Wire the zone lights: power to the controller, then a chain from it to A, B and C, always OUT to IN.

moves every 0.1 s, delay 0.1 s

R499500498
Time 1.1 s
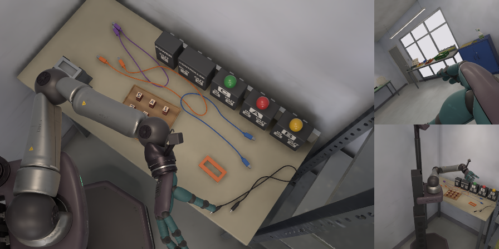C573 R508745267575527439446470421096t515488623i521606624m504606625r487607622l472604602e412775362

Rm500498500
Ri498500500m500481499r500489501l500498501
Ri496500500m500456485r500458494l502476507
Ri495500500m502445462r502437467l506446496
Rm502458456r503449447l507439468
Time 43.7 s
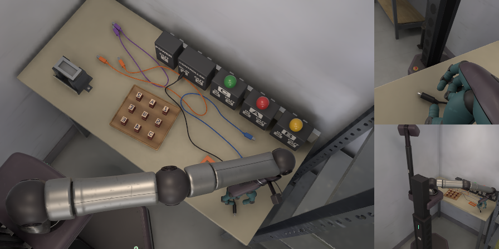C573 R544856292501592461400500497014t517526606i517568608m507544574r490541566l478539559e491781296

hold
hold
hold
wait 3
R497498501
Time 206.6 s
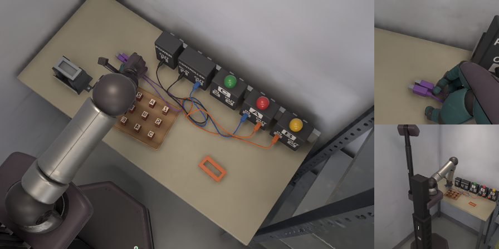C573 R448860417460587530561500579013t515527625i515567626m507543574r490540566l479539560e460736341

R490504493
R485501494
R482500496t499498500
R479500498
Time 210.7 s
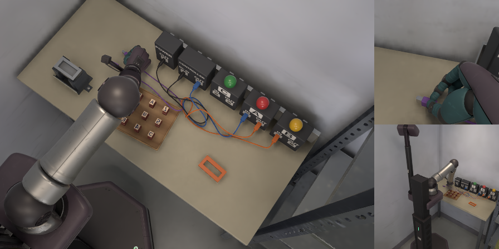C573 R451859427462582543563489577000t518537623i518550621m507544564r490542558l478541552e462743343

R505509504492500505500t498506499i499505502m500500502r500500501
R503509504t498511497i499502501m500500499r500500499l501501499
Rm500500497r500501498
R501507502i500499500r500501498l500501498
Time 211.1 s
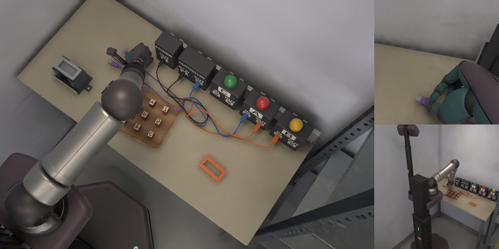C573 R452859428457583536564499577000t521538623i517551622m507544566r490542559l479541553e464743341

R500506499m500501498r500501498
R500505497m500501498
R499503497
R499499497r500500499l500501499
R499494497
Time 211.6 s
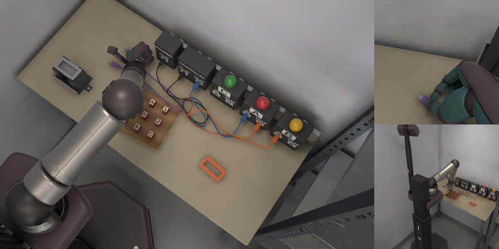C573 R453859429457583536564499577000t521538623i517551622m507545563r490543557l478541552e464743341

R500487498
R500480498
R500477499t498502499i500501500
R500478498t498499500i499503501m500499501r500500501l501499501
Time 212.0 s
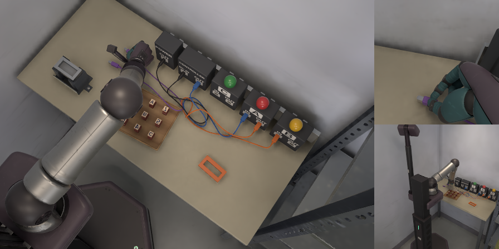C573 R453856428457583536564500577000t517540623i517553623m507545563r490543556l478542551e463740340

R500484499m500499502r500500502l501499502
R500489499t499500500i500500501m500499503r500499502l501499502
Rt500500502i500500502m499499510r500498509l501498508
Rt500500502i500499501
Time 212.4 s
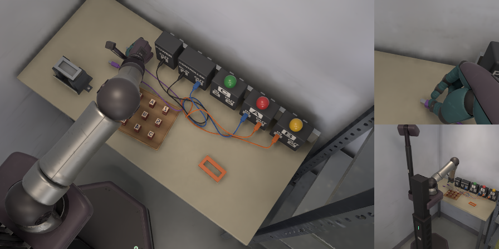C573 R453851428457583536564500577000t515540623i516556624m507544565r490542558l478541552e462736338

Rt500501501i500497500
Rt500503500i501496500
Rt500504499i501495499
Rt501509497i502490497m500500497r500500497l500500498
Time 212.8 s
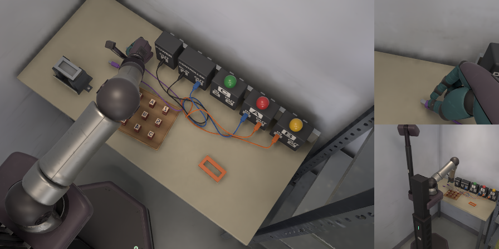C573 R453850428457583536564500577000t515540624i516554626m506543574r490541566l479539559e462736338

Rt501513496i502487495
Rt501508497i501492497
R500499497t500501499i500498499m501500500r499500500
R500498495t500490500i499509500m500500502r500500502l500500501
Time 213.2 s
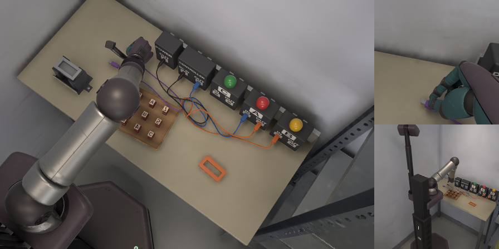C573 R453850428457583536564500577000t515542624i517552626m506544571r490541563l479539558e462736338

R499497492t500485500i498516500m500500503r500500502l500500502
R499497490t500486500m500500503r500500502
R499497488
R499497488
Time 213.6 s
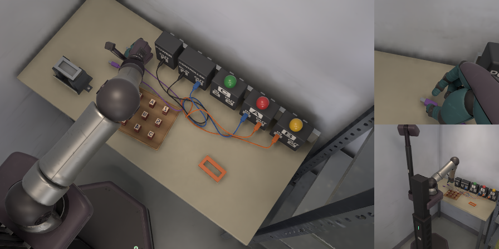C573 R453849427457583536564500577010t515529624i516565625m506544574r490541565l479539559e462734337

R499497490
R499498492
R499498495
hold
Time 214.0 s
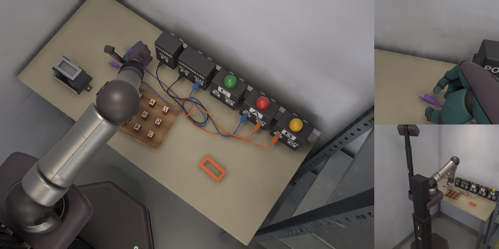C573 R452849423457583536564500577015t515526624i515568626m506544575r490540566l478539559e463733336

Rt500501500
hold
hold
R498505500503502496500t500504500i500495500
R496510502506504491500
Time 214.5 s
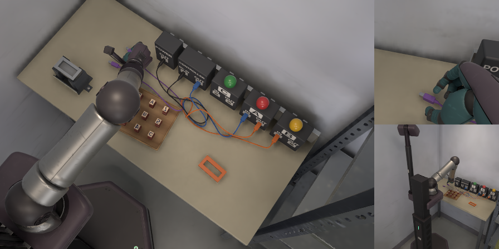C573 R452849423457583536564500577014t515526624i515568626m506544575r490540566l478539559e463733336

R494515505508506486500i500495500
R494517506509508483500t500503500i500497500
R495517506509509482500
R496517504509509483500t500501500
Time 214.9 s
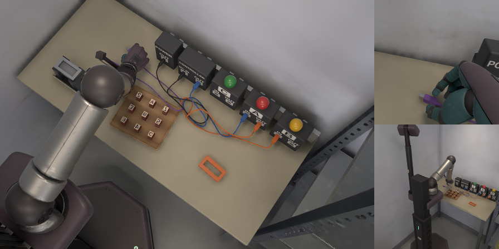C573 R451854425472585545567484572007t515531624i515562626m506544574r490541566l478539560e453734345

R498515502507507486500t500503500i501495499m500500499
R499513500506504490500t500502500i500499500m499500500
R500510499t500503499i501496499m500500499
R500508499t500500501i500502500m500500501
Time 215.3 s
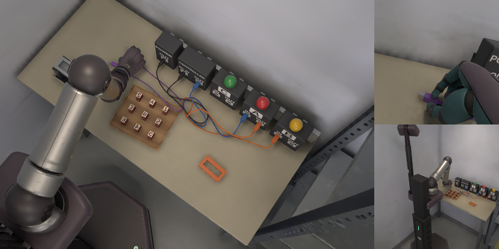C573 R451859427488584553569468565003t515533624i516559625m506544574r490541566l478539560e444740355

R501506500500500500500
R503505502t500499501i499503501
R505505504i499503501
R506505505498500502500m500500499
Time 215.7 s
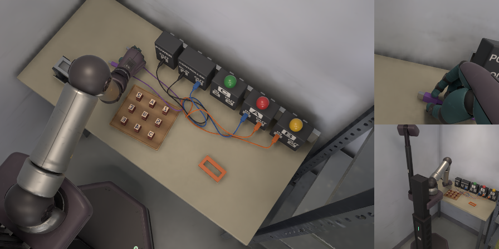C573 R452859427489583555568466565004t515533625i516561625m506544575r490540566l478539560e444743356

R506504504497500503500i499500500
R505502503495500505500i499499500
R506502504494500507500i499497500
R506502505492500509500t499499500
